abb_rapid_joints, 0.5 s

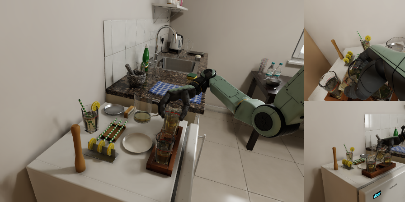R joints 54 12 87 63 -104 -22, 476 -175 153, -1 80 -59, 100 1 0, 55, tips 20 16 149, 27 90 150, 5 91 150, -17 82 145. Torso joints 787. Camera 407 459 527, 22 -87 -45, -95 -29 9
MoveAbsJ [53.6,11.8,86.6,62.8,-103.8,-21.9], vmax, fine, tool0;
g_MoveTo 55.1;
Set_thumb [19.5,16.4,148.9];
Set_index [26.8,90.2,150.5];
Set_middle [4.6,91.0,150.3];
Set_ring [-16.6,82.2,145.1];
Set_torso [787.2];

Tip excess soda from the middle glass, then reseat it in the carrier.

MoveAbsJ [54.1,12.3,84.5,64.4,-104.1,-22.0], vmax, fine, tool0;
g_MoveTo 39.9;
Set_thumb [21.1,37.4,145.9];
Set_index [26.5,77.0,148.2];
Set_middle [5.0,83.0,148.3];
Set_ring [-16.2,80.7,144.8];
